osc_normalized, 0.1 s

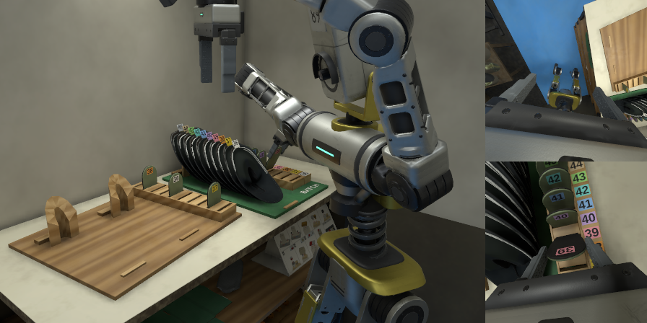R -89 -668 132, 26 -44 -86, -87 -50 0, 70. L 395 84 532, 0 0 -100, 0 -100 0, 110. Base. Camera 618 788 628, -34 -89 -31, -93 36 1

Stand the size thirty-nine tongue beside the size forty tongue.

[0.000, 0.000, -0.013, 0.000, 0.000, 0.000, -0.10, 0.000, 0.000, 0.000, 0.000, 0.000, 0.000, -1.00, 0.000, 0.000, 0.000]
